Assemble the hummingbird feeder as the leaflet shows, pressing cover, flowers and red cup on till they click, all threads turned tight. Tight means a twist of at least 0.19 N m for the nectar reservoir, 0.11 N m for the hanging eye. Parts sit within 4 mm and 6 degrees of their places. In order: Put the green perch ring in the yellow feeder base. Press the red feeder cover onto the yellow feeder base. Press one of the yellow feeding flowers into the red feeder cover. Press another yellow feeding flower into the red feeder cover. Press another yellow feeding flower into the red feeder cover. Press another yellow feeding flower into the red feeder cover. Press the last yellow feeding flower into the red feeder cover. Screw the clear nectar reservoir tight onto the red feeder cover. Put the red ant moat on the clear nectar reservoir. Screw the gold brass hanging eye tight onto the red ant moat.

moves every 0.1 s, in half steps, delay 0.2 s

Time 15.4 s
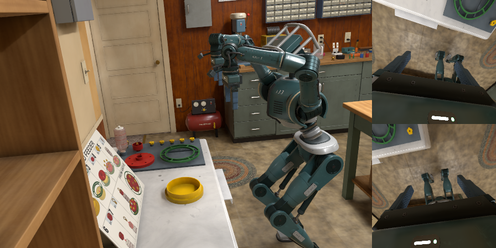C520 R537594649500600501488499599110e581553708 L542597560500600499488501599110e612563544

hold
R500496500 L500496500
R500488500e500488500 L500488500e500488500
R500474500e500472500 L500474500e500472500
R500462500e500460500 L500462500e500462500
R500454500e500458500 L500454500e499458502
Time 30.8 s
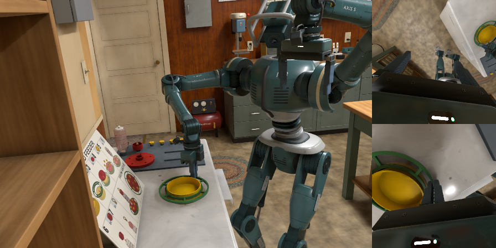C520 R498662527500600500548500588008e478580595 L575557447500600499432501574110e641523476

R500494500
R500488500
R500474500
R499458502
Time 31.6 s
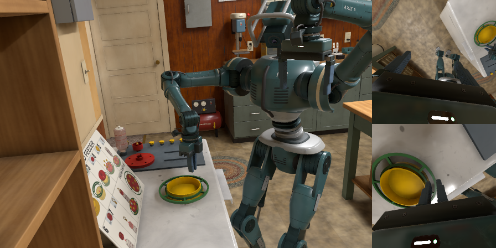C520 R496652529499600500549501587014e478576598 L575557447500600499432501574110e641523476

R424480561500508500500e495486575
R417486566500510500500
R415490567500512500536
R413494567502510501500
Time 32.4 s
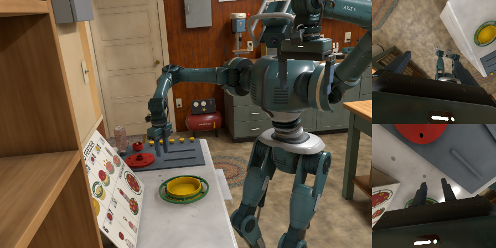C520 R461645556500600500561500579045e478574628 L575557447500600499432501574110e641523476

R417510566502510501500
R419514562500510500500
R433522553500508500500
R450526539502506501500
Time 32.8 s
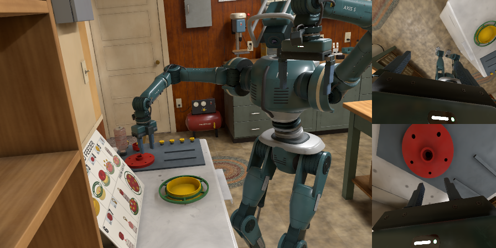C520 R445647569500600500566500575050e479574633 L575557447500600499432501574110e641523476

R470526522502504501500
R488520508
R497512500
R500506500
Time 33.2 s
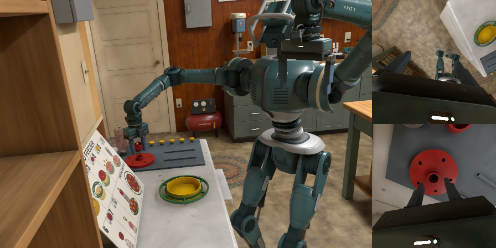C520 R435652576500600500569500572050e479577634 L575557447500600499432501574110e641523476

R500502500
hold
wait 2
R500506500
R499516502
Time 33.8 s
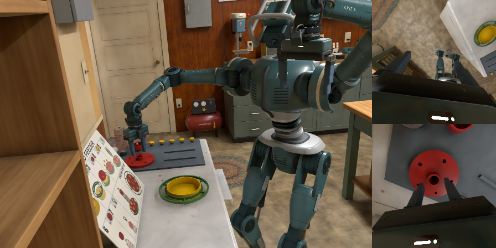C520 R435653576500600500569500572050e479578634 L575557447500600499432501574110e641523476

R499526502
R499530502
R499522502
R500512500
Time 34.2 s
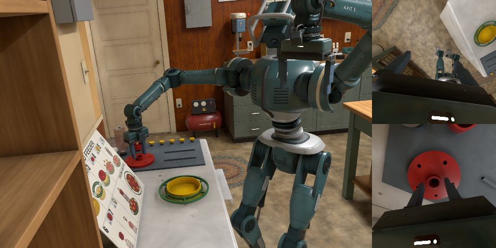C520 R435657577500600500569500572050e479579633 L575557447500600499432501574110e641523476

R500506500
R500504500
hold
hold
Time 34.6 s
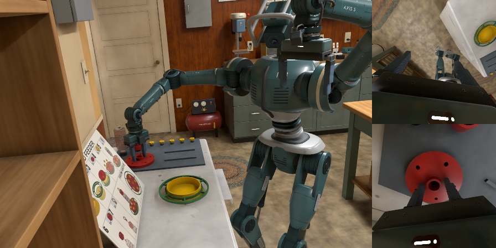C520 R435660577500600500569500572050e479580633 L575557447500600499432501574110e641523476

R500500500500500500460
R500500500500500500460
R500500500500500500460
R500500500500500500462
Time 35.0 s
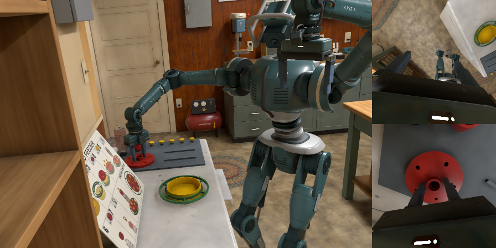C520 R435660577500600500569500572043e479580633 L575557447500600499432501574110e641523476

hold
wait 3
R500492500
R503484497
R513474485500502500500
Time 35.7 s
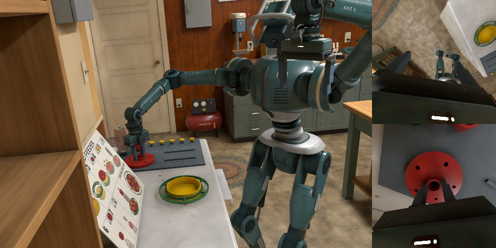C520 R435660577500600500569500572034e479580633 L575557447500600499432501574110e641523476

R528468471500504500500
R543466450500508500500
R555468434500510500500e494482474
R561472423500510500500e492482461
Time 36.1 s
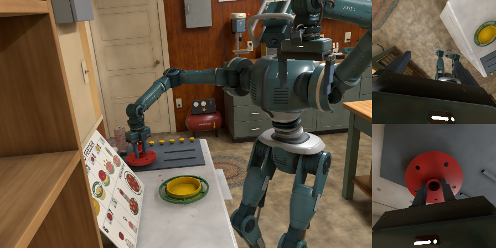C520 R439654572500600500571500570034e479578633 L575557447500600499432501574110e641523476

R564476417498510499500e493484457
R562478413498510499500e493484447
R559480414500510500500
R558484412500510500500
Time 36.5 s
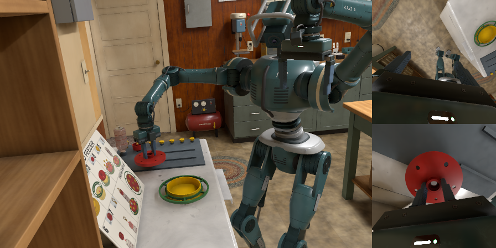C520 R454648553500600500577500564034e477574622 L575557447500600499432501574110e641523476

R554488410500510500500
R551492407498510499500
R548492404498510499500
R546494405500510500500
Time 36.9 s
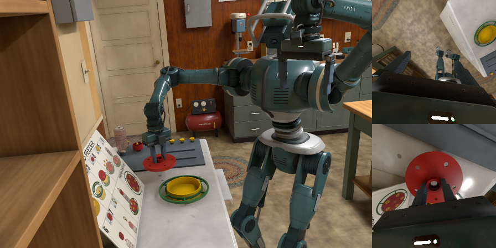C520 R465645536500600501581500558034e477573610 L575557447500600499432501574110e641523476

R544498403499510502500
R539504406499510502500
R532510414500510500500
R525518434498508499500
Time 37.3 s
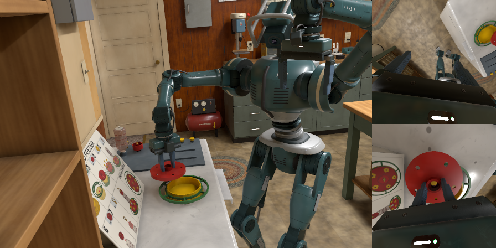C520 R475645512500600500586500551034e481574586 L575557447500600499432501574110e641523476

R515522458
R506518478499502502500
R501512493
R500508500
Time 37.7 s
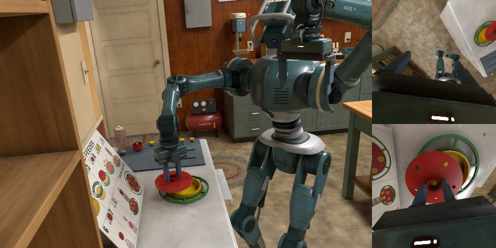C520 R479649502500600500588500548034e486577576 L575557447500600499432501574110e641523476

hold
R499502502
hold
hold
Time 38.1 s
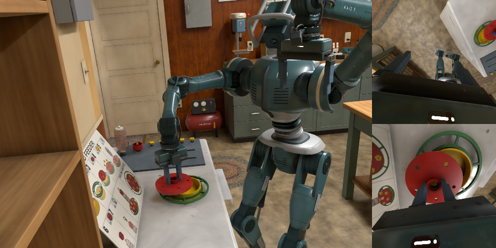C520 R479650502500600500588500547034e486578575 L575557447500600499432501574110e641523476

R500500500
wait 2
R507502504e499492504
R516504509500498500500
R529508515
R537512519
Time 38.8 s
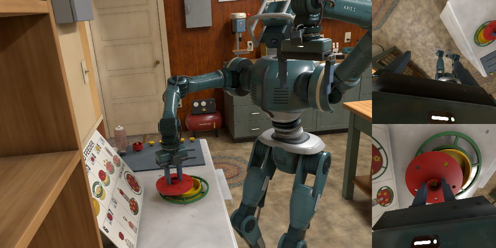C520 R481651503500600500588500548034e486577576 L575557447500600499432501574110e641523476

R529510515
R518506510
R510502506
R506500502500498500500
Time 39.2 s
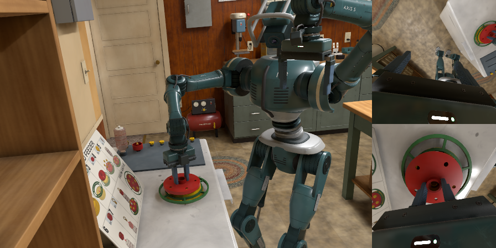C520 R487653506500600500588500548034e484577578 L575557447500600499432501574110e641523476

R500504500
R500508500
R500514500
R500520500
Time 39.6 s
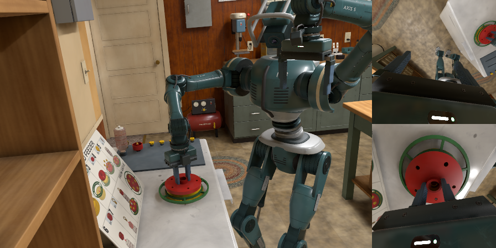C520 R488654506500600500587500549034e484577579 L575557447500600499432501574110e641523476

R500524500
R500524500
R500532500
R500534500
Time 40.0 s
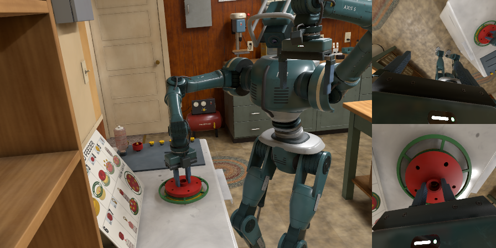C520 R488656506500600500587500549034e485579578 L575557448500600499432501574110e641523476

R502534501
hold
R502530501
R502522501
R502512501
R502500501
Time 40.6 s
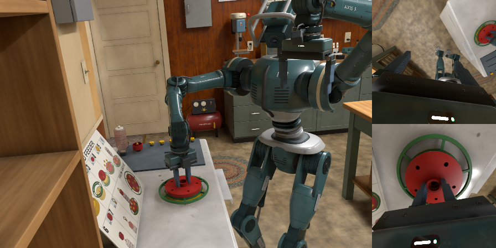C520 R488656506500600500587501549034e485579578 L575557448500600499432501574110e641523476

R502494501
R500490500
R501490498
R501494498
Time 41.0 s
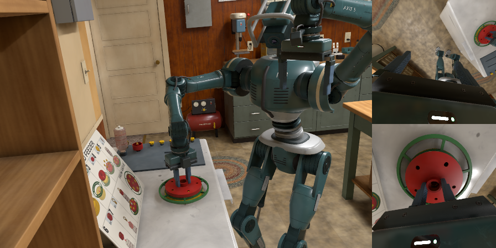C520 R488656506500600500587500549034e484579579 L575557447500600499432501574110e641523476

R500496500
hold
hold
hold
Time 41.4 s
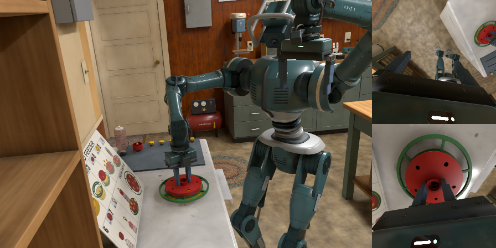C520 R488655506500600500587500549034e484578579 L575557447500600499432501574110e641523476

R500504500
R500508500
R500508500
R500502500500500500510
R500500500
